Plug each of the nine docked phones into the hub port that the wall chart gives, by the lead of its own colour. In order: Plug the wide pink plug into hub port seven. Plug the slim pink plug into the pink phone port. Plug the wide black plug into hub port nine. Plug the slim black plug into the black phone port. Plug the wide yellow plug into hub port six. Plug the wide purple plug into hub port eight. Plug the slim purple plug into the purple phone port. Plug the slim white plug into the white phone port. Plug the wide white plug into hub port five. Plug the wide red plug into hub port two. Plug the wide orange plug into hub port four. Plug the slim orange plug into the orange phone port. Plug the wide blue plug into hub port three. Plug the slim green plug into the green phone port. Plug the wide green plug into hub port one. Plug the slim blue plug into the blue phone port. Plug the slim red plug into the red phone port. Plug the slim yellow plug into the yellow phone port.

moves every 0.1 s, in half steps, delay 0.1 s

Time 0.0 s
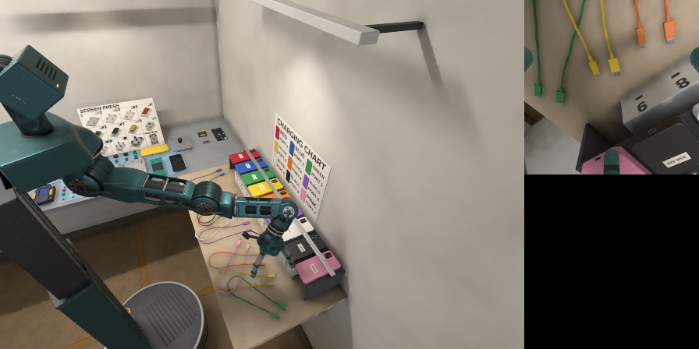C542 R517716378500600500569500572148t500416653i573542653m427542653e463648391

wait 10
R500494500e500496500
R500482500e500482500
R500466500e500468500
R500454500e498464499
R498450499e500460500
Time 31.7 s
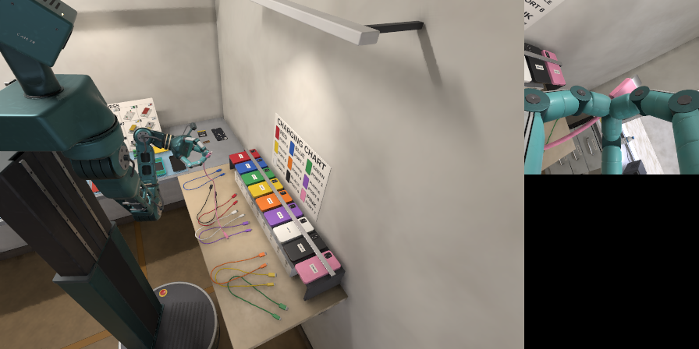C542 R456642436589505455463450422000t500491637i505503635m492505637e403681405

R446570550508474521500
R462572544510482527500
R483572536509490533500
R505568527510494535500
R525562518510498535500
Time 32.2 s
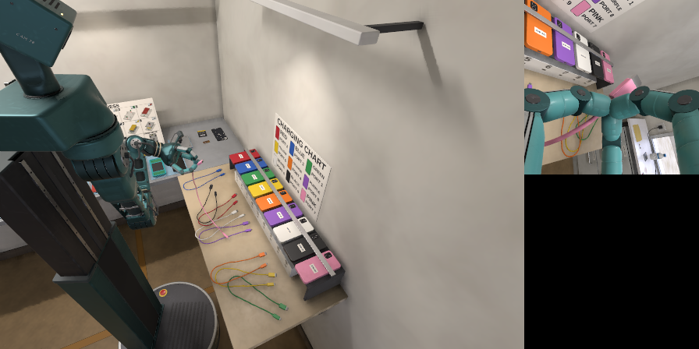C542 R445662449593526474490451413000t500491637i505503635m492505637e401682400

R540556509509500537500
R548554505509498537500
R552550502510498535500
R552548502510496535500
R553548500508492535500
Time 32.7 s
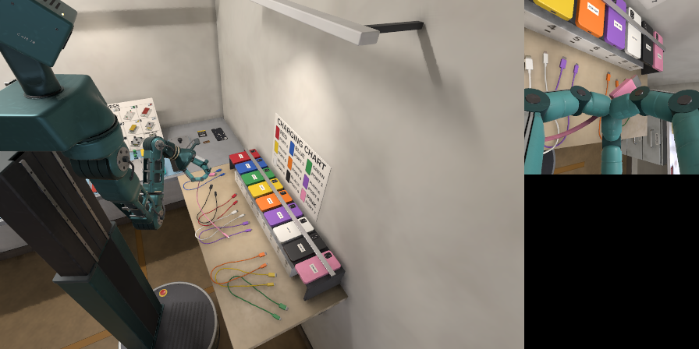C542 R455679452579558479506459409000t500491637i505503635m492505637e407683399

R553550500507486532500
R548546500506480529500
R544542500505476527500
R539538500503472523500
R538536500502468521500t500514490i486492488m517490485
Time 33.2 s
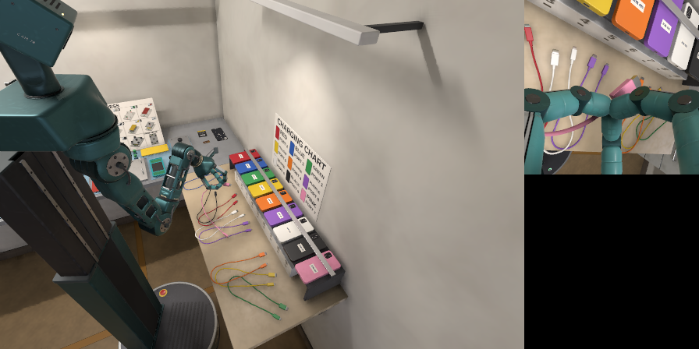C542 R468692452561579493529469409000t500491637i505503635m492505637e414683395

R538536500501466518500t500512490i488493489m516491486
R538538498500466515500t500513490i487492488m517490485
R538540493499466511500i487493489m516491486
R541544488498466508500
R544554476498466504500
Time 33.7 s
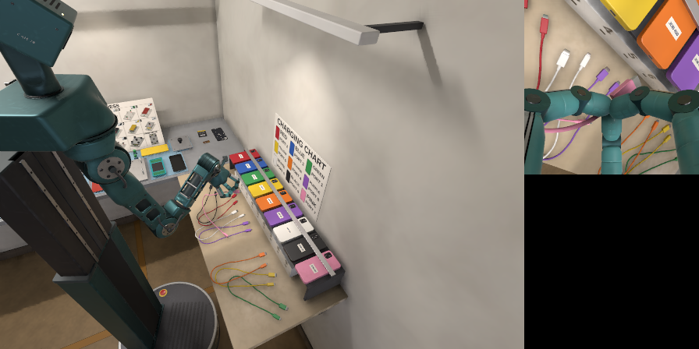C542 R478703452548587509559476423000t500491637i505503635m492505638e420682393

R547564464499468502500
R542568451499478502500
R538568441500488500500
R533568434500494500500t500514489i486492487m518490484
R530566430t500515488i484491485m519489482
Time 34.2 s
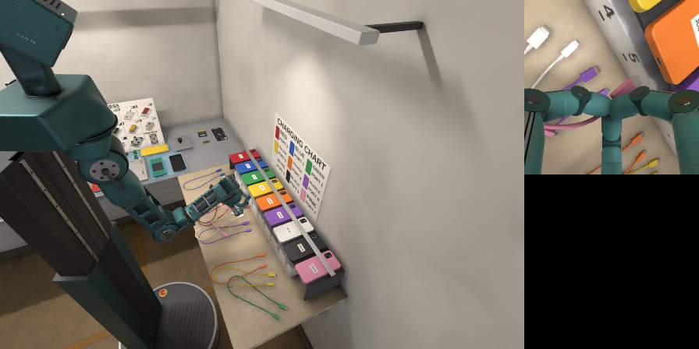C542 R489720441542589519576477440000t500491637i505503635m492505638e423683388

R530566430t500517486i482490482m521488479
R529566432
R526564439499504497500i482490483
R523560451499508497500
R513552471499510497500
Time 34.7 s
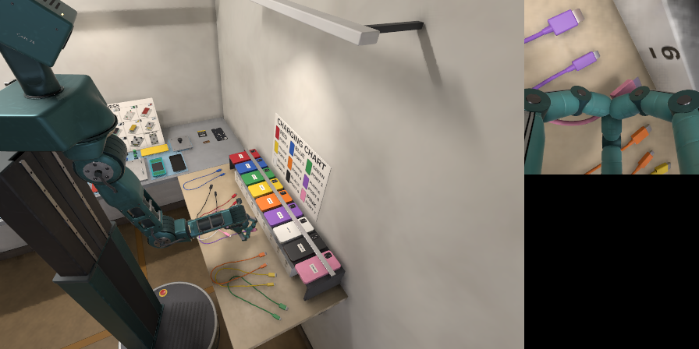C542 R497738423542589520576477440000t500491637i505503635m492505637e423683383

R505542489500510496500
R501532498501508498500
R500522500501506498500t500515488i484491485m519489482
R500510500t500513490i487493489m516491486
hold
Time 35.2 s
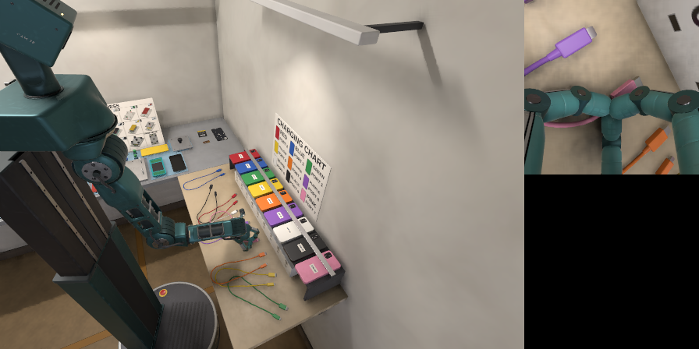C542 R499749419546587517571476434000t500491637i505503635m492505637e422683382

Ri486492488m517490485
Rt500515488i485491486m519489483
Ri484491485m519489482
Rt500510491i489494490m514492487
Rt500501496i500500497m503498495
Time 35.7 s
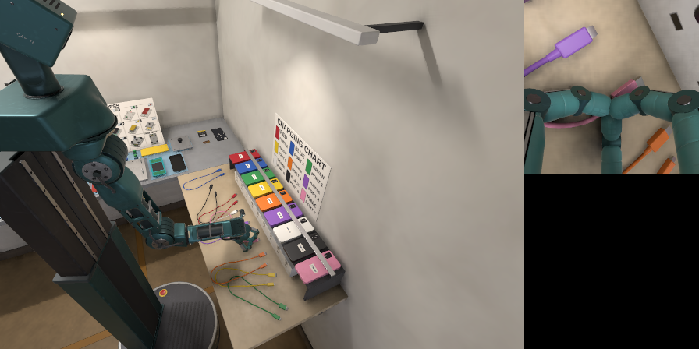C542 R499749419546587517571475434000t500491638i505503635m492505638e422683382

Rt500494499i507504501m495503499
Rt500493499i508505501m494504499
Rt500493500m493504500
Rt500497500i504502501m494504501
Rt500498501
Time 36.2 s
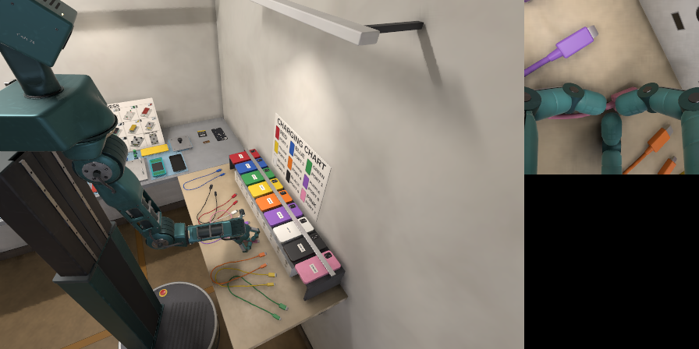C542 R499749419546587517571476434014t500484636i513507636m487507635e422683382

R500500500t500500501m496502502
R495490497
R488480497
R481466509500492500500m501499501
R471460524500482500500m502499500
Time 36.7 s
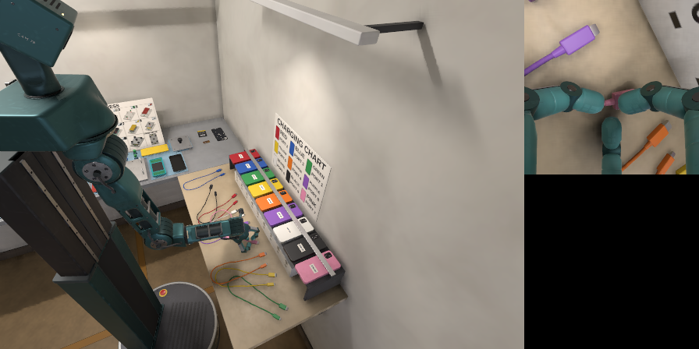C542 R497747419545587517571476434018t500484637i514508636m483510637e420684382

R460468548500472500500m503498499
R454480567500466500500m502499499
R449490578499464502500
R448496580499464502500
R447498577500462500500
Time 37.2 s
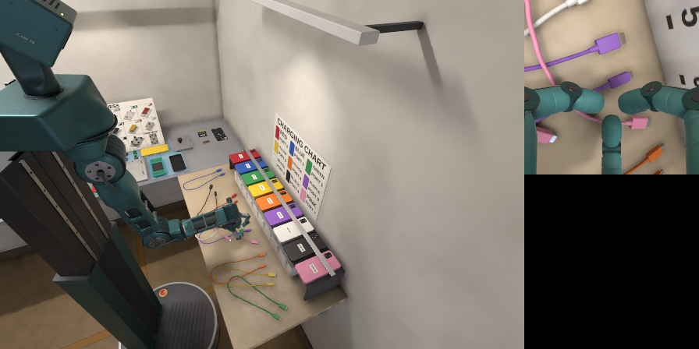C542 R486740433540588527585476454016t500484637i514508636m486508636e418684383

R446498574500462500500
R446498574499462502500
R447498577499462502500
R448496580499462502500
R448496580499464502500
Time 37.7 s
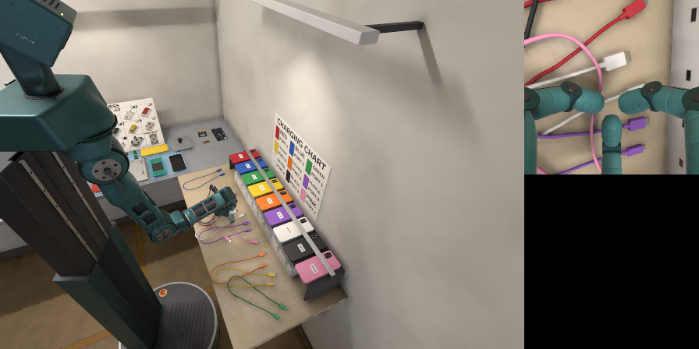C542 R472740454528588538596475487016t500484637i514508636m486508636e420683390

R446498579501464503500
R445498576501462503500
R447496577499462502500
R450496576500462500500
R449498578500462500500
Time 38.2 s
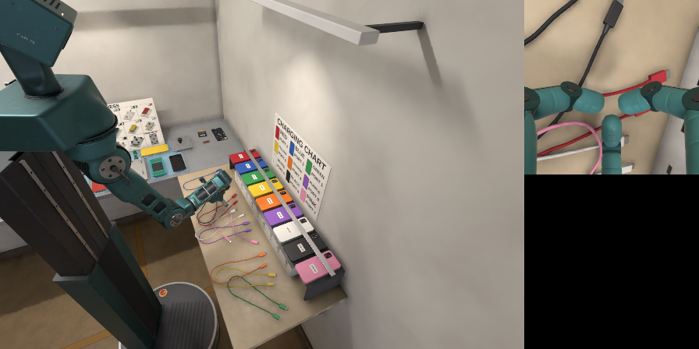C542 R457739476513589544595476520016t500484637i514508636m486508636e425679403

R447502577499464502500
R450506570499468502500
R460512559499472502500
R472512542500478500500
R481508527500486500500
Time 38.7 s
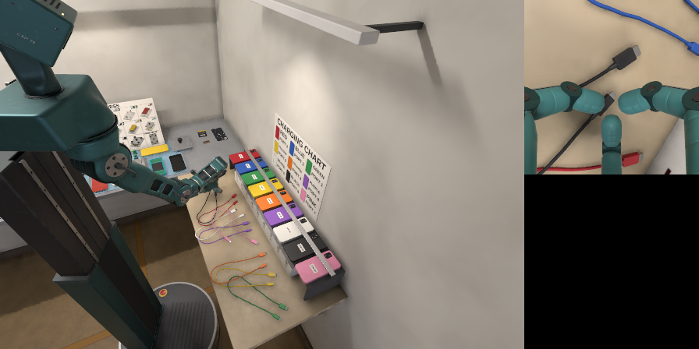C542 R443740495498589545584477549016t500484637i514508636m486508636e429670421

R491504511500494500500
hold
hold
hold
hold
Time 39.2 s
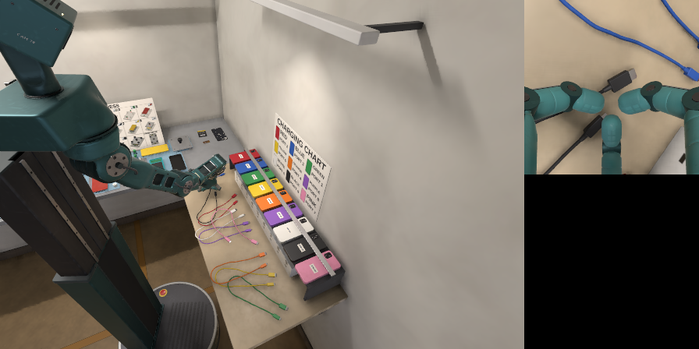C542 R441741499495589545581477555016t500484637i514508636m486508636e430666426

hold
hold
R500498500e499516497
Re499530493
Re497540492
Re497542492
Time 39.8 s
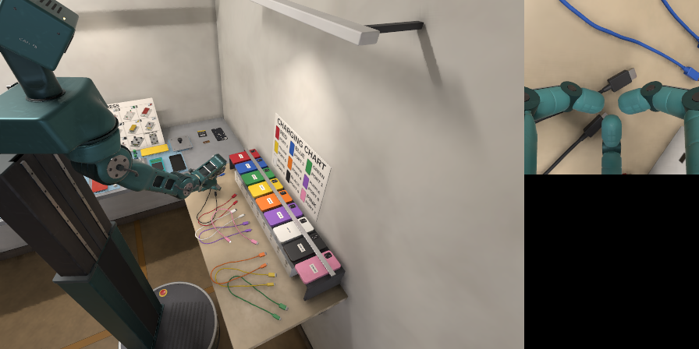C542 R441741499495589545581477554016t500484637i514508636m486508636e429669425

R500500500e498542495
Re500538496
Re499532497
R500502500e501522498
Re502512501
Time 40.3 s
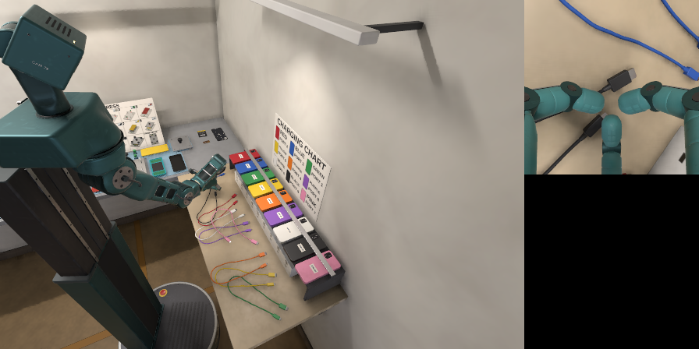C542 R441741499495589545581477554016t500484637i514508636m486508636e428680424

hold
hold
hold
R500508504502494501500
R498516508502488501500
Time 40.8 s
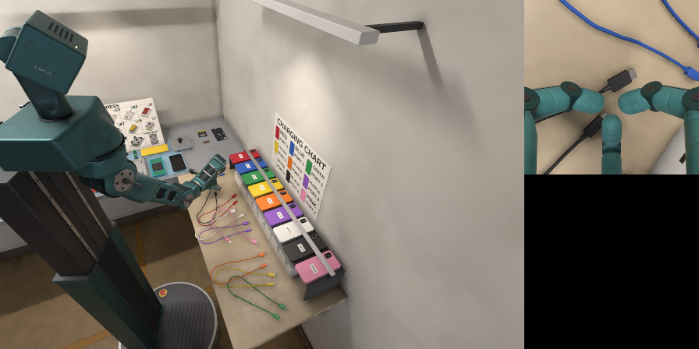C542 R441742499495589545580477555016t500484637i514508636m486508636e428681424

R498522510499484502500
R498524514500484500500
R498520510500488500500
R497514505500492500500
R498512504
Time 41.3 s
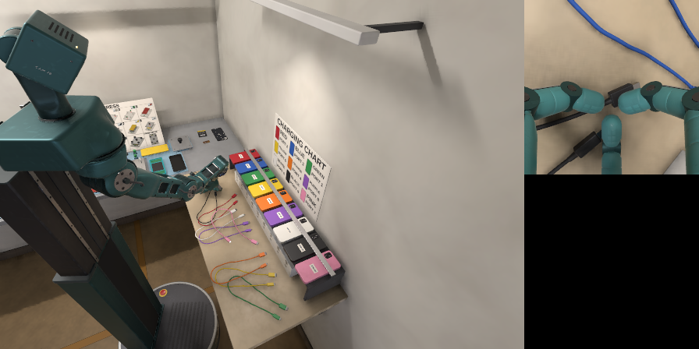C542 R440747502488589544573477564016t500484637i514508636m486508636e431676430

R500510504
R501508503
hold
hold
hold
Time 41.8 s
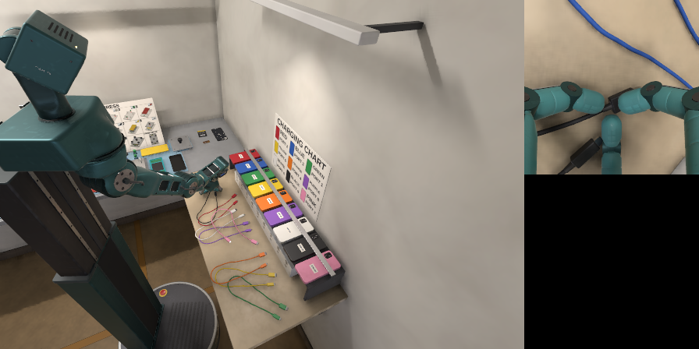C542 R440749503488589544572477565016t500484637i514508636m486508636e432673432

Rt500503500i498499500m502499500
R500502500t500505500i496498500m504498500
R500504500t500505500
Rt500503498i496498498m504498498
R498504499t500507494i490494492m511494492
Rt500513491i484491486m517490486
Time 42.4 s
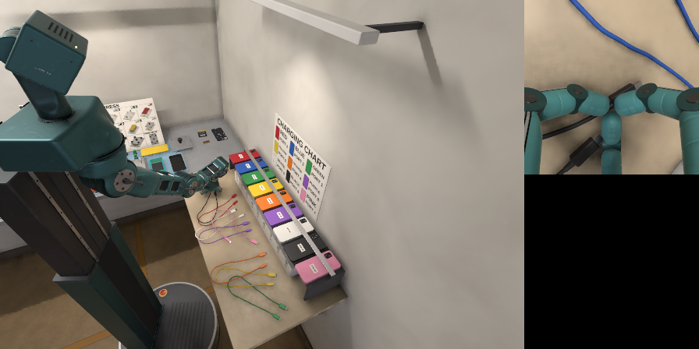C542 R440749503488589544572477565007t500489636i510506636m489506636e432673432

Rt500511492i487492489m515491488
Rt500510493i490494492m514492489
Rt500509495i491495494m512493491
Rt500507495i493496495m510494492
R498502499t500508495i492495495m511494492
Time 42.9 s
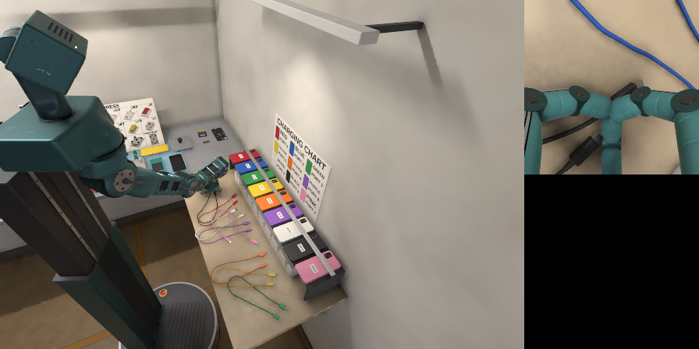C542 R440750503488589544572477565001t500490635i506503633m491505635e432673432

R496494500499502502500t500513491i486492489m517490485
R495486498499504502500t500514490i485492487m518490484
R499480497500512500500t500513490i486492488m517490484
R504482495500520500500t500511492i489494491m514492488
R518486495500526500500
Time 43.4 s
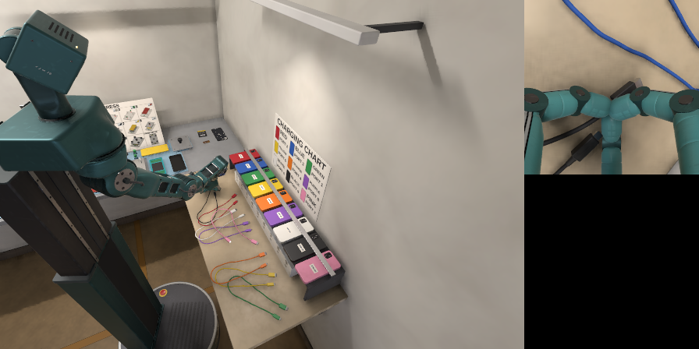C542 R440747502490589544575478562000t500491636i505503634m491505636e431676430

R533490495500530500500t500511493
R544494496502534501500
R546496495502536501500
R547496493500538500500
R545496494500538500500
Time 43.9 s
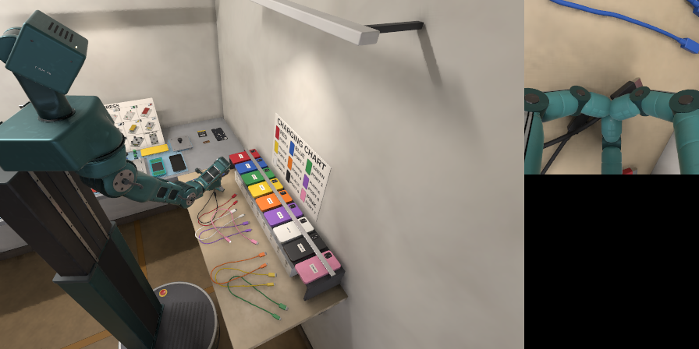C542 R449745501503589546590478538000t500491636i505503634m491505637e431680424

R545498494501536498500
R543502493501534498500
R536508494500530500500
R524510496500522500500
R514512498500514500500
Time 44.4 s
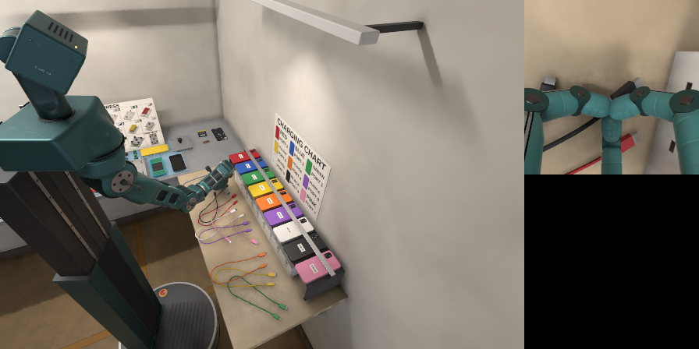C542 R461745499518589542597478507000t500491636i505503634m491505637e433682421

R508516497
R504516500
R503516499501500498500
R500510500
R498504499500500500500
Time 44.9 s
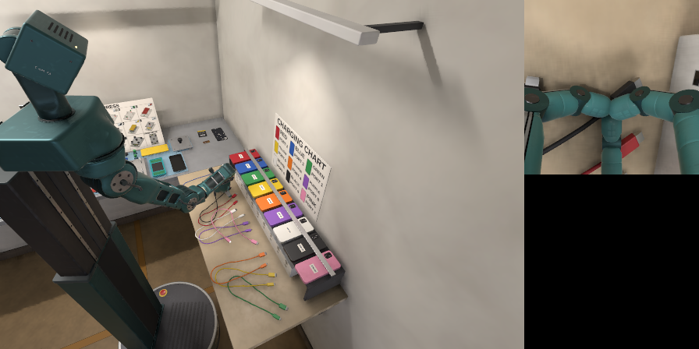C542 R463749499521589541597477500000t500491636i505503634m491505637e433682421

Rt500511492m515492488
hold
hold
hold
Rt500510493i490494492m513493489
